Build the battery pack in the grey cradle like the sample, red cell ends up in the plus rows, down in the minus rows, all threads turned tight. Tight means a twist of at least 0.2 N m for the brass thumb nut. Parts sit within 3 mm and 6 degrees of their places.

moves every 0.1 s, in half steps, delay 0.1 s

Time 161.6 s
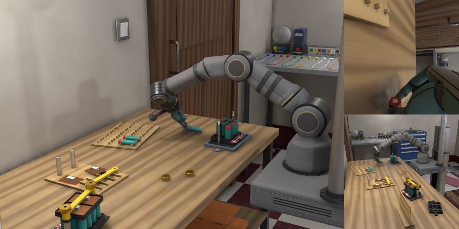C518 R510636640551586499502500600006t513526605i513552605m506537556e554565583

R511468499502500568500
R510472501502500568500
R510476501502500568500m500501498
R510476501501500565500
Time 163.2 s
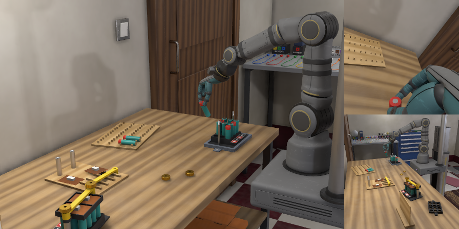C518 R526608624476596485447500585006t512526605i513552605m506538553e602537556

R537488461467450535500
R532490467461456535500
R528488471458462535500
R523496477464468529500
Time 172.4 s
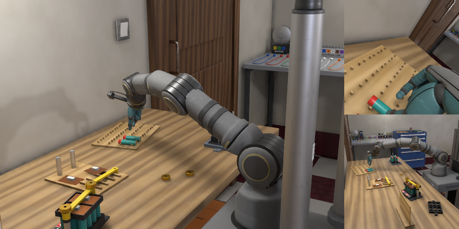C518 R461625614476597507527500596012t512522605i513557606m506537562e505572516

hold
R502504501
hold
hold
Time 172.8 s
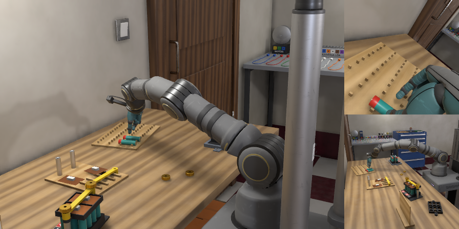C518 R460630616476597508531500595012t512522605i513557606m506537562e504576518

hold
hold
hold
R503498500
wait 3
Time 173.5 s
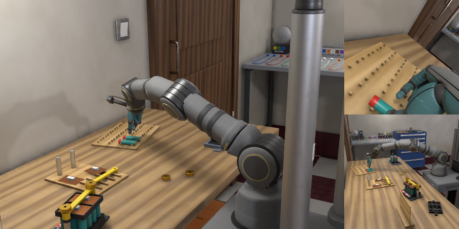C518 R461630616476597508531500595012t512522605i513557606m506537562e504575518

R502518501
R502536504
R499546504
R497540503
R499524502
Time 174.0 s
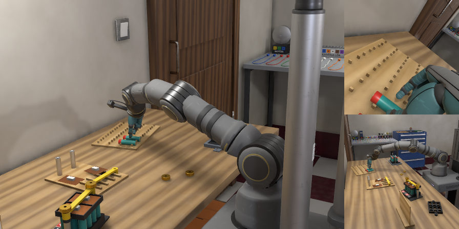C518 R461634616476597508531500595012t512522605i513557606m506537562e504577519

R500512500
hold
hold
hold
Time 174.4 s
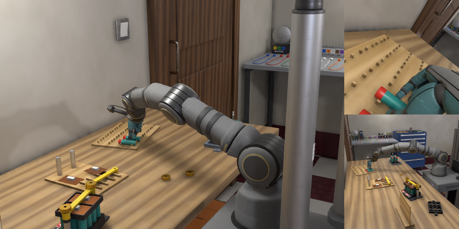C518 R460638616476597508531500595012t512522605i513557606m506537562e503579519

Rt500506500i500494500
hold
Ri500493500
Rt500502499i500497499
Rt501506498i501493498
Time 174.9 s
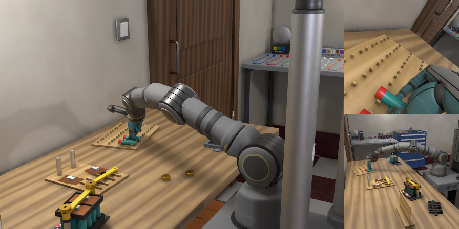C518 R460638617476597508531500595007t512525605i513553606m506537562e503579519

Rt501510497i502489496m500500497
Rt501512496i502488496
hold
R503488503m500500497
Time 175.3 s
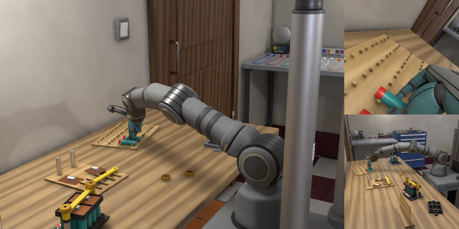C518 R460638617476597508531500595006t512526604i513551606m506537560e503579519

R509468502499498502500t501512497
R533450511499490502500m500500497
R571444519500476500500
R607452533500462500500m500500497
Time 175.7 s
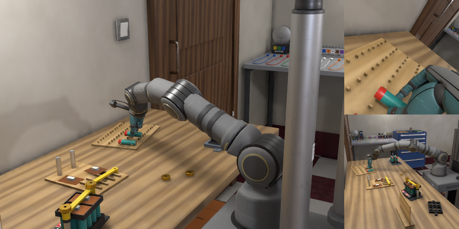C518 R463632617475597507528500596006t512526604i513551606m506537557e505576519

R633466539500452500500
R643482543500448500500
R646496543500448500500m500501498
R640512540500448500500
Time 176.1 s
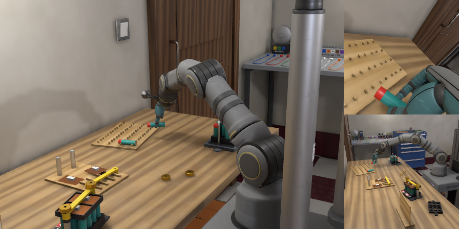C518 R486627624474597500500500600006t512526604i513551606m506537554e521564524

R631530538500452500500
R610542532502460501500
R578548523502472501500
R545546513500484500500
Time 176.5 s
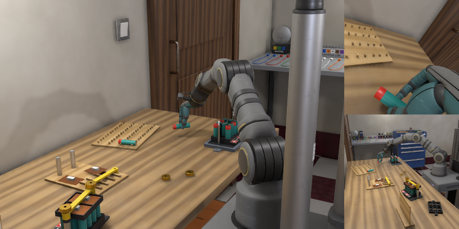C518 R507632630475596493474500596006t512526604i513551606m506538553e540565534

R520542504
R506530502
R500518500
hold
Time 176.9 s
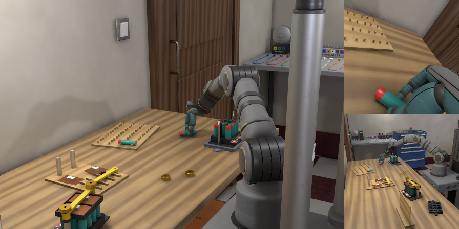C518 R511639631475597491469500595006t512526605i513551606m506538553e545570538

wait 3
Rt501506498i501494498
Rt500499500i500499500
Ri500501500
R500498500501498498500t500499500i500502500
R498498499504498493500t500498500i500502500
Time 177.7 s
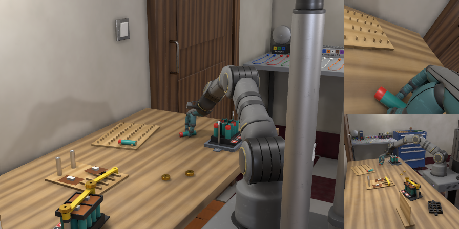C518 R511640631475597492469500595008t512524605i513552606m506538553e545570538

R497498500505500486500t500497500i500503500
R496496499508500475500t500492500i500508500m500499503
R494496498511500467500m500500505
R494494498513500461500t501495500
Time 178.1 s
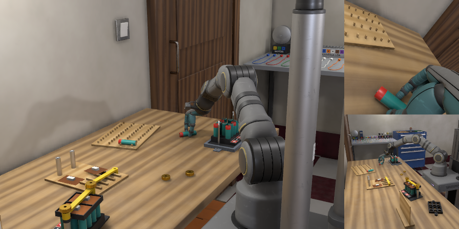C518 R511640631482598494469500595013t512521605i513556606m506538553e543569537

R493496499514500457500m499500505
R493494499514500457500m499499504
R491496498514500457500m500499504
R487498497513500458500
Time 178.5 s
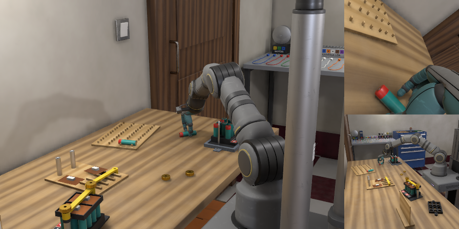C518 R511639631507600502468500595021t513516605i513562606m505537560e532567533

R484500497516500458500
R480502496516500458500m500500501
R478502492516500458500
R475504492514500457500
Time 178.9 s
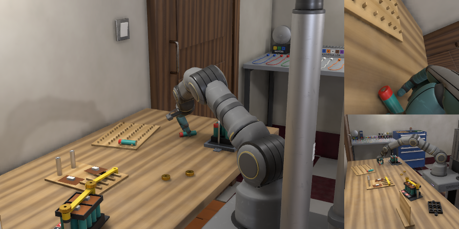C518 R510639631532594511468500595021t513516605i513562606m506537562e520569529

R474504490514500457500
R475506492514500459500
R477506493513500461500
R481506494512500468500
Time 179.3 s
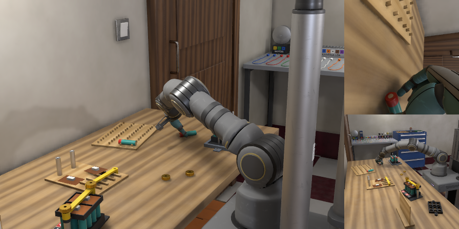C518 R506639630554582518468500595021t513516605i513562606m506537562e509576524

R486504495508498475500
R493502496505498486500
R498500499502500494500
hold
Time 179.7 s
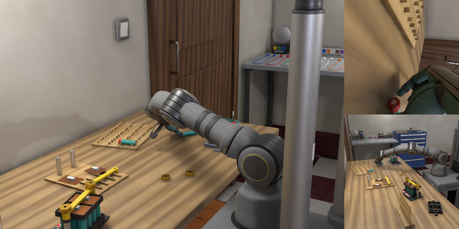C518 R504640629566571523467500595021t513516605i513562606m506537562e503583521

hold
hold
Rt500506500i500493500
hold
Ri500493500
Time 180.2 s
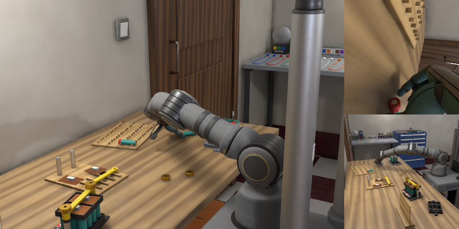C518 R504640629567571523468499595021t513516605i513562606m506537562e503583521

Rt499505500i500493500
Rt499505500i500493500
Ri501493500
Rt500501499i500496499
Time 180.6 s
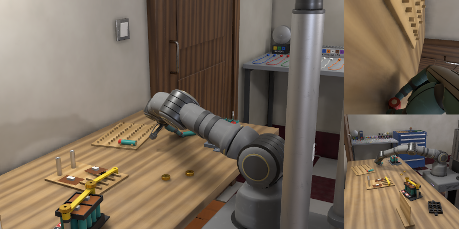C518 R504640629567571523468499595009t513523605i513553606m506537562e503583521

Rt501505498i501493497m500500499
Rt502510497i502490496m500500497
Rt502513497i502489496
R500496500498500506500m500500497
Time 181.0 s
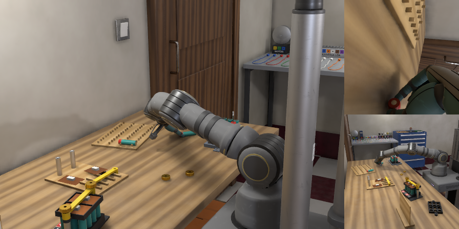C518 R504640629567571523468499595008t512523604i513550605m506537562e503583521

R502488501495500514500t501512497m500500497
R504480501491500529500
R506472502486500543500m500500497
R509466502481500555500
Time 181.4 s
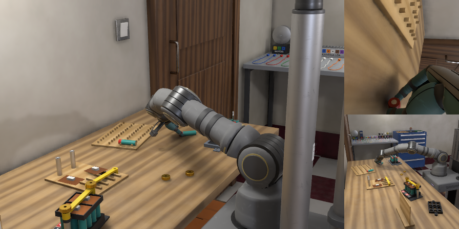C518 R504639629564574522468500595007t513524604i513550605m506537558e505580522

R510462504479500561500
R510464504479498564500m500500498
R510466504479498564500
R510470504479500564500
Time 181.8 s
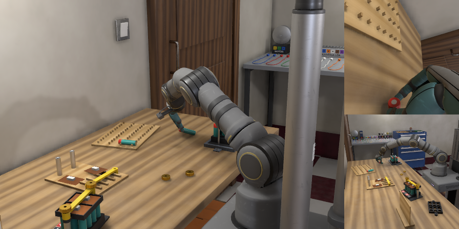C518 R504634629532594511468500595007t513524604i513550605m506537556e518568526

R510474504477500562500m500501498
R510476504477500562500
R510474504479498564500
R511464502480500562500
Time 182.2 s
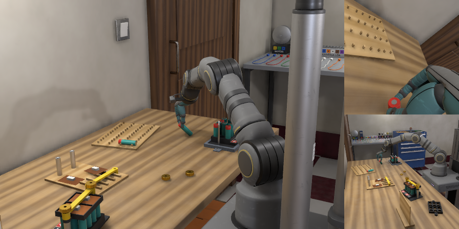C518 R505629629495600498468500595007t513524604i513550605m506538553e534564531

R514450499480500559500
R524424491483502549500
R537396482488502535500
R555380468493504523500
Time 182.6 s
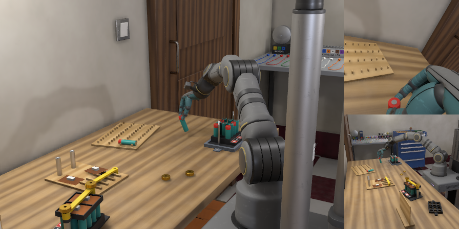C518 R506620629461591487468500595007t513524604i513550605m506538553e546565534

R572382457493504520500
R591410444493506523500e540444445
R610454435490508526500
R619498428491508529500
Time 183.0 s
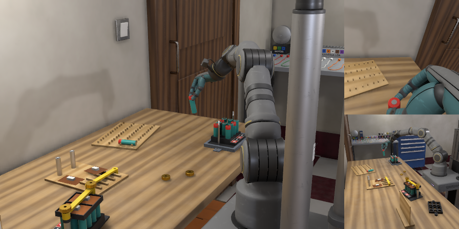C518 R517601622448584485471499596007t513524604i513550605m506538553e553555527

R617530430491508529500
R594546444493506523500
R560552465495504514500
R529542483
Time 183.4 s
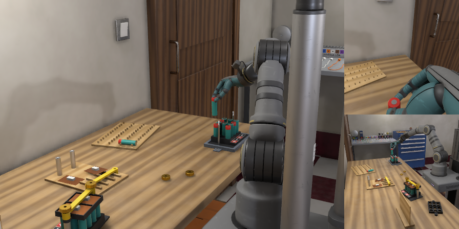C518 R537602610434573484476499597007t513524604i513550605m506538553e562550519

R509526492
hold
hold
hold
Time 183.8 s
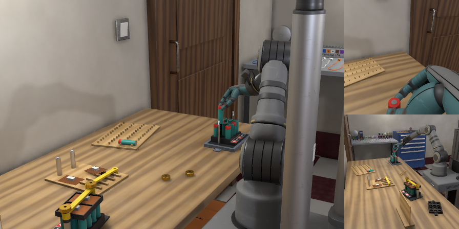C518 R540608608431571484476499597007t513524604i513550605m506538553e564550519

R499500502
hold
R502502501497500500500
R505504504
R506514505497500500500
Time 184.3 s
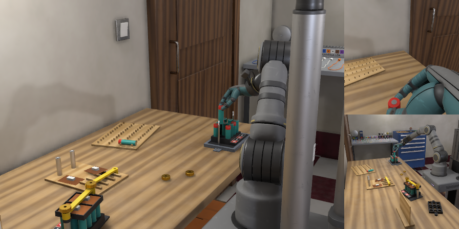C518 R540608608431571483476500597007t513524604i513550605m506538553e564550519

R505526507
R503536503
R500538500
R498536499
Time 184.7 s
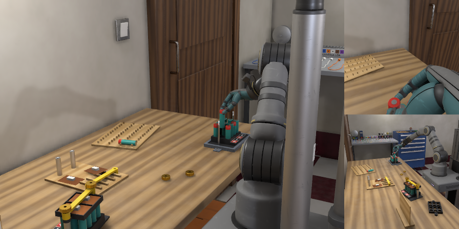C518 R541613609431571482476501597007t513524604i513550605m506538553e565552521

R497532500
R499530502
R499524502
R500520500
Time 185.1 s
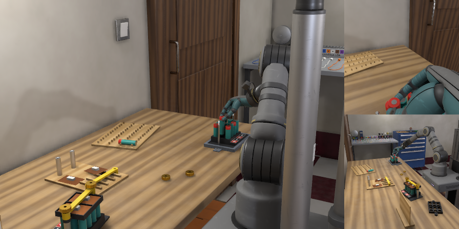C518 R541618609431571482476501597007t513524604i513550605m506538553e566554522

R498518499
R500518500
R500518500
R500514500
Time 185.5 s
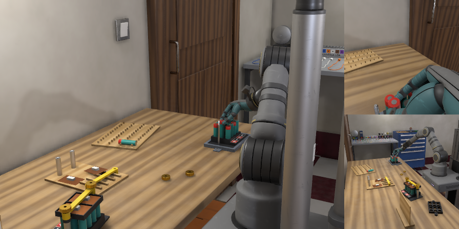C518 R541622608431571482476501597007t513524604i513550605m506538553e566555524

hold
R497502500
hold
hold
hold
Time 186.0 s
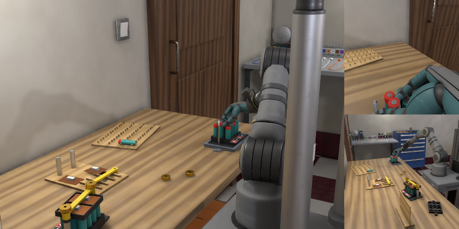C518 R541623608431571483476501597007t513524604i513550605m506538553e566555524

hold
hold
R497500500
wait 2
Rt501506499i501495499
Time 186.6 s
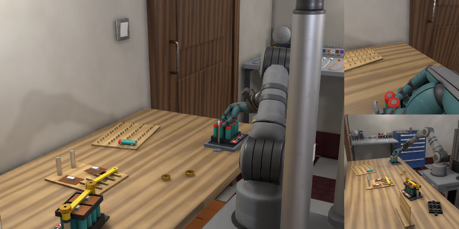C518 R541623608431571483476501597007t513524604i513550605m506538553e566555524

R500498500498500499500t499500500i500499500
Rt500499500i500501500
R497496500t500498500i500501500
R490484505502500494500t501498500i500502500
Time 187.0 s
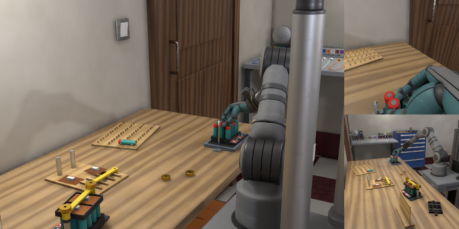C518 R541623608432571482476502597009t512523605i513551606m506538553e566555524

R477472514505500486500t501497500i500503500
R442462527506502468500t500498500i499505500m500499502
R406462537510504455500t500501500m500499503
R373464545512506450500m500498506
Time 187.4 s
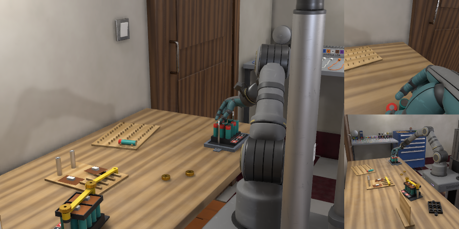C518 R536619611440578484477502597013t513520605i513555606m506537554e563553523

R358468546512508452500m500500504
R350478541509514460500m500500503
R346486536508518464500m500500502
R344494523505522467500
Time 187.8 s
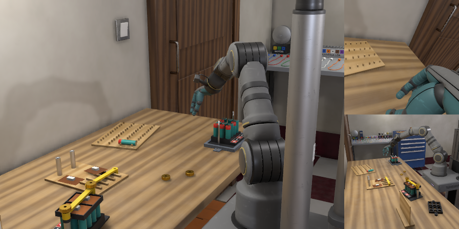C518 R516615618461592491482502598012t513522605i512557606m506537558e547552522

R342496510505526467500m500500502
R342500489504532469500
R345504471502536470500m499500502
R354520454502540473500
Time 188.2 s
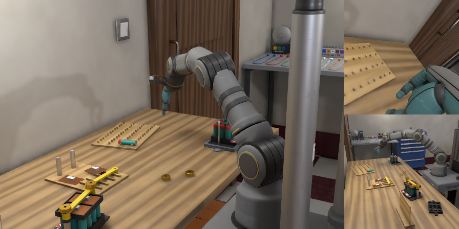C518 R486614621482598498499502600012t513522605i512557606m506536560e526558522

R367536445500540476500m500500502
R390554444500538479500
R412560449498534485500
R441562464498524490500
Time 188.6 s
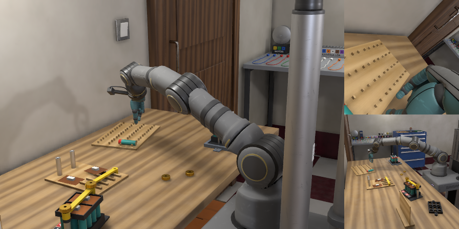C518 R464621612496600501523500597012t513522605i512557606m506536562e508572519

R466554478498514493500
R487536491
hold
hold
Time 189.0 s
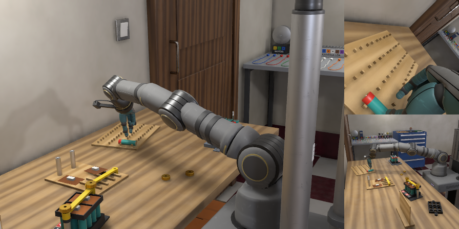C518 R458629608501600500531500595012t513522605i512557606m506536563e503584521

hold
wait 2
R503500500
R504500501
hold
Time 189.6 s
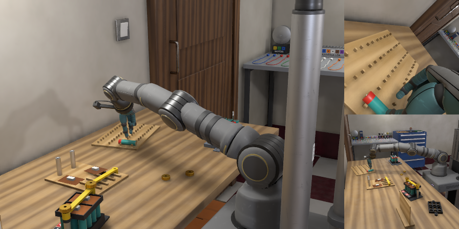C518 R458630608500600500531500595012t513522605i512557606m506536563e503584521

R502498501
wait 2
R496510499
R491522498
R490532496499500502500
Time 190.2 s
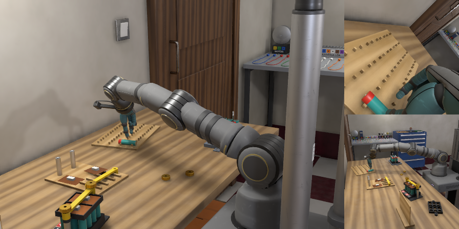C518 R459630608500600500531500595012t513522605i512557606m506536563e503584521

R493534496
R497530497
R498524499
R500514500
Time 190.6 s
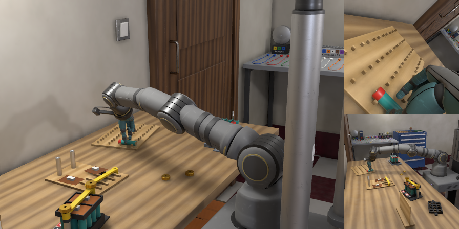C518 R457635607500600500531500595012t513522605i512557606m506536563e502586521

hold
hold
hold
Rt500503500i501494500
Rt500506500i501492500
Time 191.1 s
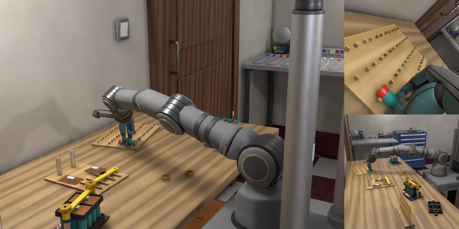C518 R457637607500600500531500595012t513522605i512557606m506536563e501586521

Ri501492500
Rt499503500i500495499
Rt500504499i501493498m500500499
Rt500509497i501490496m500500498
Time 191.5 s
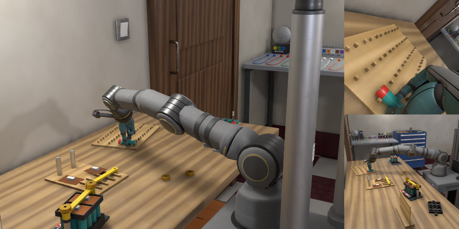C518 R457637607500600500531500595007t513525605i513552607m506536563e501586521

R500498500t501512496i502487495m500500497
R505478497
R512458489m500500497
R534446471502502501500i502489496m500500497
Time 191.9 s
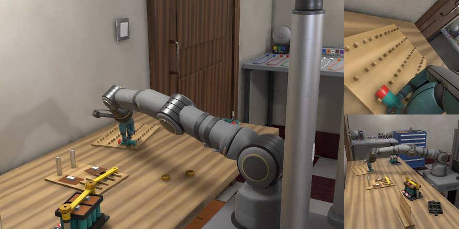C518 R457637607500600499531501595006t513525605i513550606m506536560e501586521

R556450451
R580460429501504498500m500500497
R599470411500506497500
R611484401498506499500
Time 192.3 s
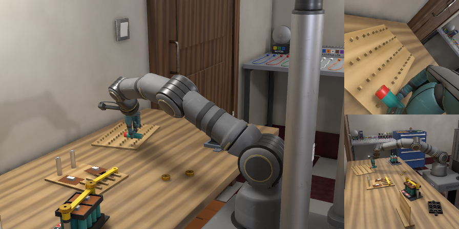C518 R465628600499600501532500595006t513525605i513551605m506536557e502569509

R617498397498506499500m500500498
R614518400
R606536407498506499500
R587546422m500501498
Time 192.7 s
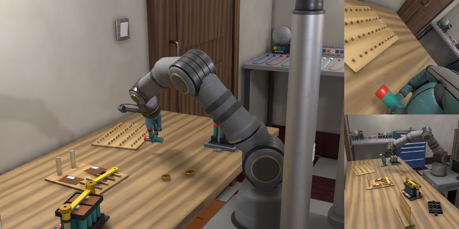C518 R484627583499600501535499594006t513525605i513551605m506537555e512551492

R563550443
R538548469
R518542486
R507532498498502499500
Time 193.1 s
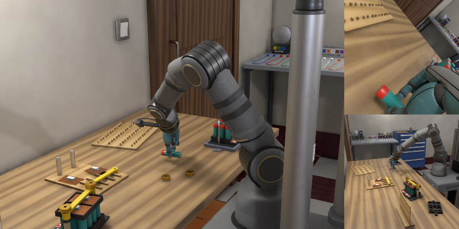C518 R497636571499600500536500593006t513525605i513551605m506538553e517547485

hold
hold
hold
hold
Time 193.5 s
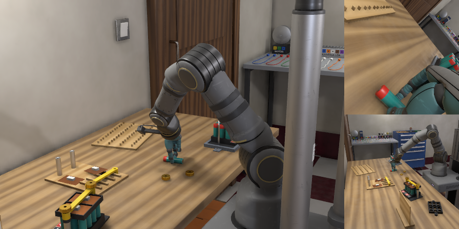C518 R498640571500600500537500593006t513525605i513551605m506538553e515548485

hold
R499500502
hold
hold
R499500502
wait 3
Rt501506499i501494499
Rt501500500i500499500
Rt500499500i500501500
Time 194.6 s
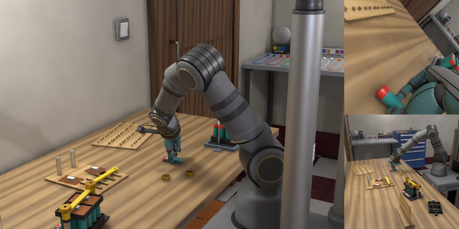C518 R497640571500600500537500593007t513525605i513551606m506538553e514548486

Rt500498500i500501500
R499500502498500493500t500498500i500502500
R499498502495500488500t500497500i500503500
R496498502491500476500t500492499i500509499m500499504
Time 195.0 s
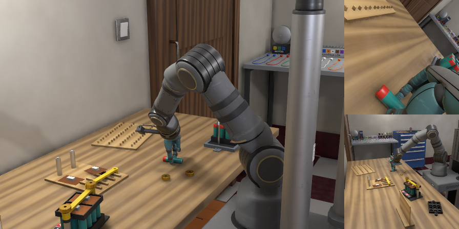C518 R497640571501600500537500593010t513523605i513553606m506538553e514548486

R496496502488500471500t500494500m500500505
R495498503486500467500t500496500m499500506
R495498503486500467500m499500505
R493498505485500466500m500500504
